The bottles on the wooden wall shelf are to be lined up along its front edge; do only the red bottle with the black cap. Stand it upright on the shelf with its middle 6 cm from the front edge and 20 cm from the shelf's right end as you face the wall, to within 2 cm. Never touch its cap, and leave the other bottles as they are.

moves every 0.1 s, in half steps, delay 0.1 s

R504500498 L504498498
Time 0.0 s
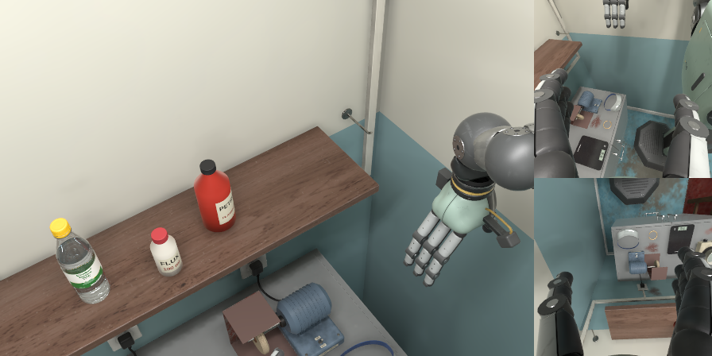C548 R560693384500600499415500447126t500425645i523574647m500574647r477574647e635626369 L499684317560543567569514429126t500576645i523426647m500426647r477426647e473691194

R495500504501498502500t500503500i500496500m500496500r500496500
R480502510504496505500t500505502i500498501m500498501r500498501e490496496
R457504522509494507500t500516505i500492503m500492503r500492503
R435506531513492512500t500501500i500499500m500499500r500499500
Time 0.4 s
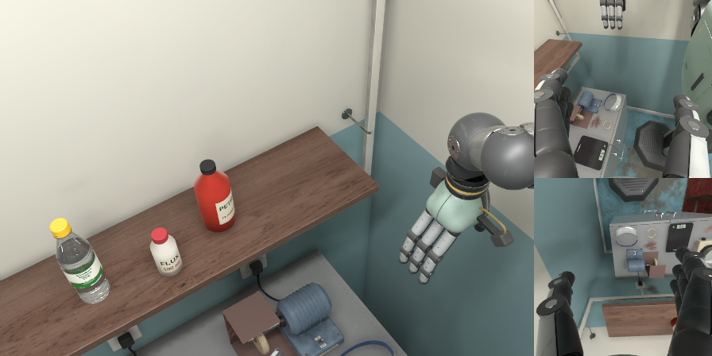C548 R558693386499600500416499446126t500427646i523571647m500571647r477571647e634626368 L499684317560543567569514429126t500576645i523426647m500426647r477426647e473691194

R418508538515488515500t500507502i500496501m500496501r500496501
R410508544516486517500t500515503i500492502m500492502r500492502
R409510546518488518500t500496498i500503499m500503499r500503499e455506516
R409510546518488518500t500503500i500499500m500499500r500499500e454508515
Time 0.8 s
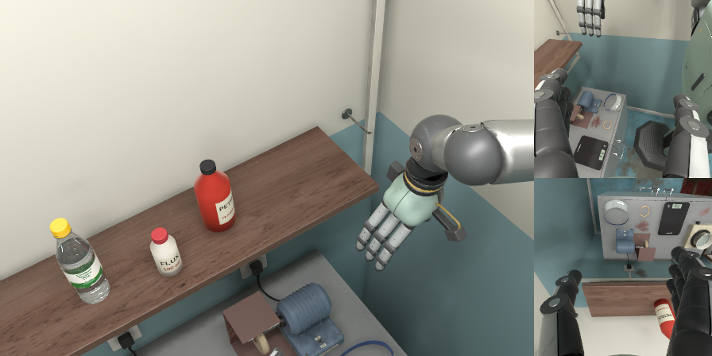C548 R540695394489599510421498439114t500436648i523567649m500567649r477567649e625627372 L498684317560543567569513429126t500576645i523426647m500426647r477426647e473691195

R408508544518486518500t500489495i500505497m500505497r500505497e453512517
R408508544519486520500t500500499i500501499m500501499r500501499e452514520
R408510544519486520500t500493497i500503498m500503498r500503498e451516518
R407510547518486518500i500502499m500502499r500502499e449520519
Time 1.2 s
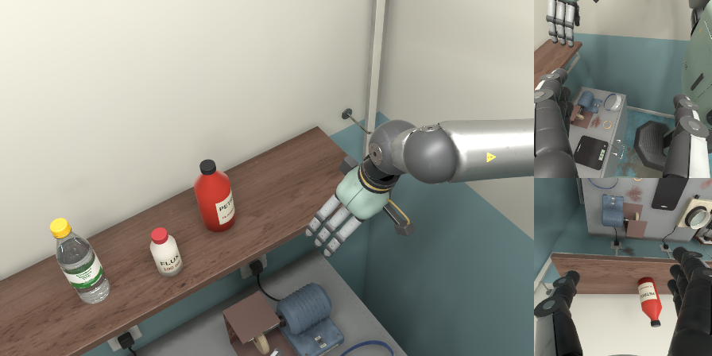C548 R516698406473594523428496430117t500434647i523568647m500568647r477568647e614629375 L499684317560543567569514429126t500576645i523426647m500426647r477426647e473691194

R407510547518486518500e447522518
R407510547518486518500e449524517
R411510546517486519500e449526517
R414508542517488519500
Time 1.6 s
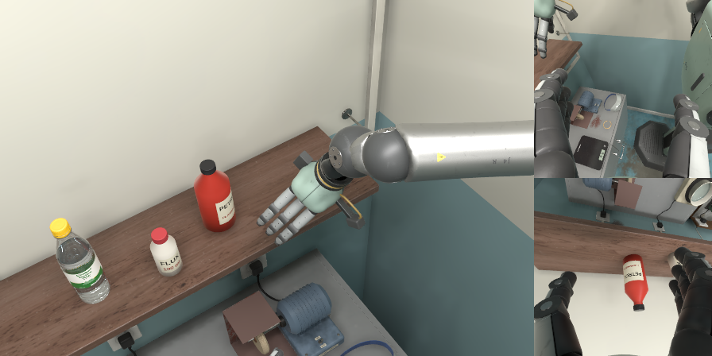C548 R495701416459586531436498423123t500429645i523570647m500570647r477570647e602633378 L499684317560543567569513429126t500576645i523426647m500426647r477426647e473691194

R423508538516488517500
R436506533514490514500
R456502525511494511500
R474502515508496508500
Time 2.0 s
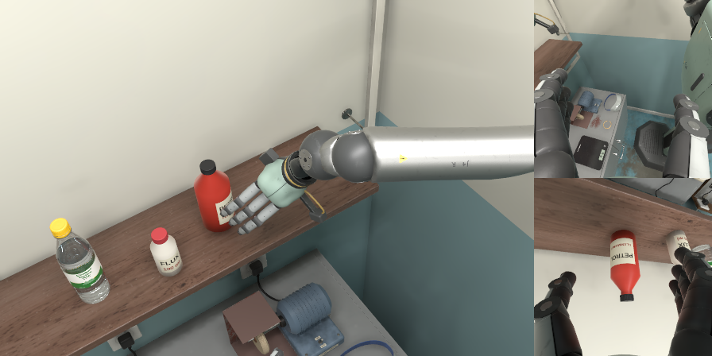C548 R478702424449578536443499418123t500429645i523570647m500570647r477570647e592639381 L499684317560543567569514429126t500576645i523426647m500426647r477426647e473691194

R488500507504496505500
hold
R504498500501500502500
hold
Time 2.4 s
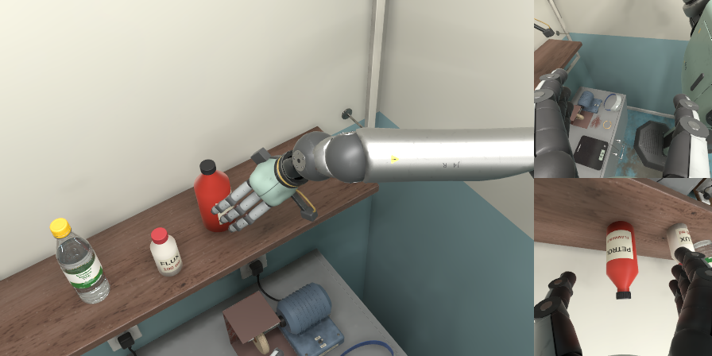C548 R475703426446576537444500417123t500429645i523570647m500570647r477570647e589641382 L499684317560543567569514429126t500576645i523426647m500426647r477426647e473691194

hold
hold
R504498498
R507496497
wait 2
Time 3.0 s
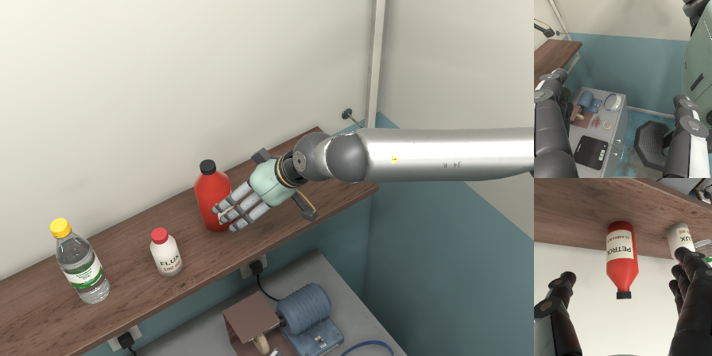C548 R475703426446575537444500417123t500429645i523570647m500570647r477570647e590641383 L499684317560543567569513429126t500576645i523426647m500426647r477426647e473691194

hold
hold
R492506508t500503500i500498500m500498500r500498500
R480514515t500507500i500494500m500494500r500494500
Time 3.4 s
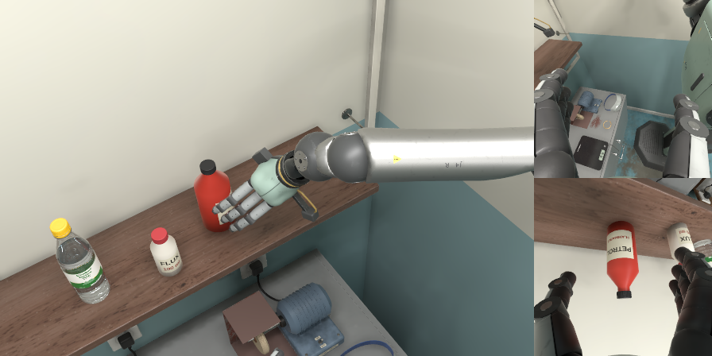C548 R475702426446575537444500417123t500429645i523570647m500570647r477570647e590641383 L499684317560543567569514429126t500576645i523426647m500426647r477426647e473691194

R465526525t500510500i500491500m500491500r500491500
R454534534t500511500i500490500m500490500r500490500
R446538537t500508500i500489500m500489500r500489500e434544497
R450534536t500506500i500489500m500489500r500489500
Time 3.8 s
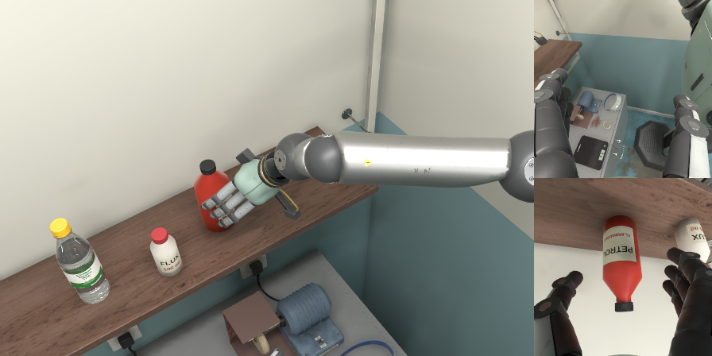C548 R466709432446576536444500417102t500440645i523559647m500559647r477559647e581647383 L499684317560543567569514429126t500576645i523426647m500426647r477426647e473691194

R459528528t500505500i500488500m500488500r500488500
R470522521t500506500i500488500m500488500r500488500e453552502
R483512516t500507500i500488500m500488500r500488500
R491508510t500508500i500488500m500488500r500488500
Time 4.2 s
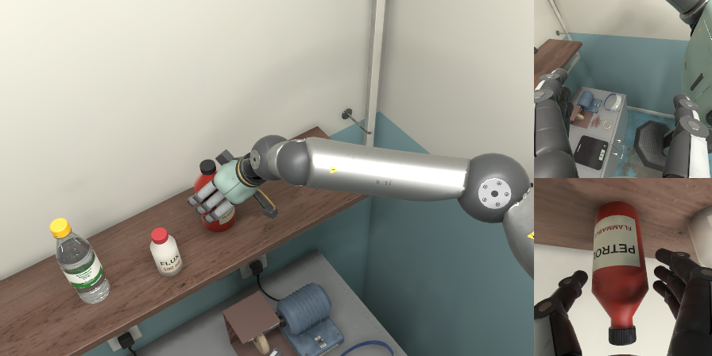C548 R457715438446576537444500417083t500445645i523546647m500546647r477546647e569657383 L498684317560543567569514429126t500576645i523426647m500426647r477426647e473691194

R498502505t500509500i500489500m500489500r500489500
R502500499t500510500i500495500m500495500r500495500
Rt500510500i500496500m500501500r500496500
Rt500504500m500496500
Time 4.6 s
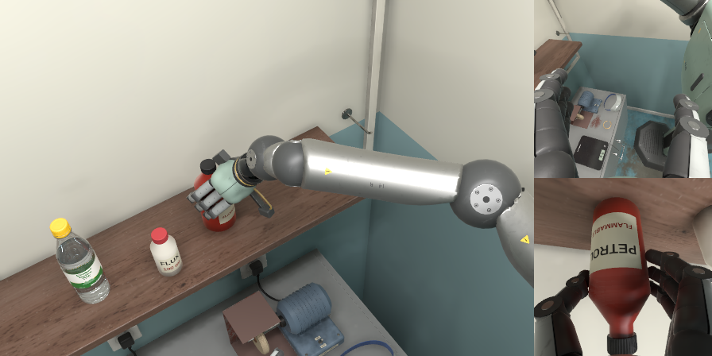C548 R456716440446575537444500417067t500453645i523535647m500537647r477535647e567660383 L499684317560543567569514429126t500576645i523426647m500426647r477426647e473691194

Rt500518498i500490498m500487498r500490498
Rt500531494i500482496m500479496r500484496
Rt500535492i500481496m500478495r500482496
Rt500537491i500479496m500476495r500481496
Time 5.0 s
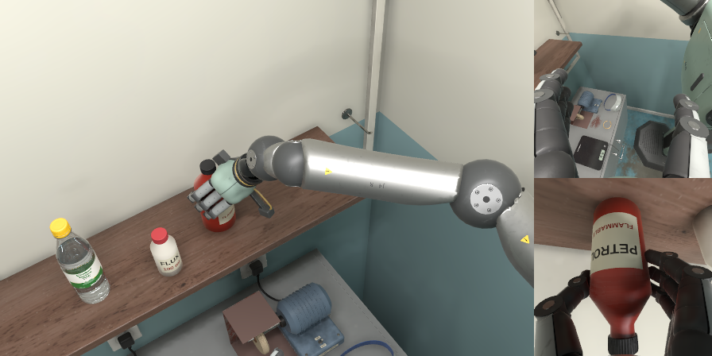C548 R456716439446575537444500417064t500455645i523534646m500537647r477533646e567660383 L499684317560543567569514429126t500576645i523426647m500426647r477426647e473691194

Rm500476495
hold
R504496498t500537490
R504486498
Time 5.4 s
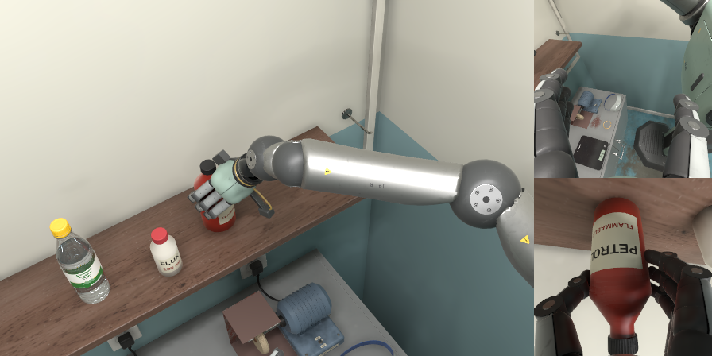C548 R456716439446576537444500417064t500455645i523533646m500536647r477532646e567660383 L499684317560543567569514429126t500576645i523426647m500426647r477426647e473691194

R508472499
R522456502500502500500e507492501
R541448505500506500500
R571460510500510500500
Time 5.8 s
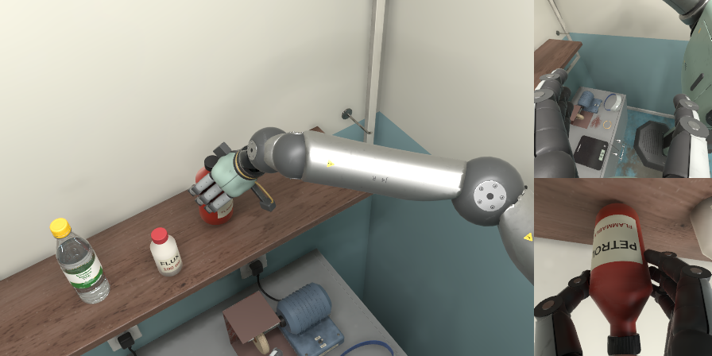C548 R458710440446576537443500418064t500456645i523533647m500537647r477531646e568658382 L498684317560543567569513429126t500576645i523426647m500426647r477426647e473691194

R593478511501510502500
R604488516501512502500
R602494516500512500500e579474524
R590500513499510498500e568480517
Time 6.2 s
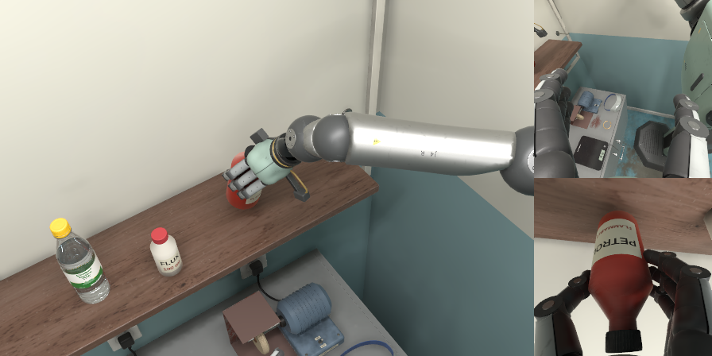C548 R477706443449575542436500423064t500456645i523532647m500537647r477531646e584650389 L499683317560543567569514429126t500576645i523426647m500426647r477426647e473691194

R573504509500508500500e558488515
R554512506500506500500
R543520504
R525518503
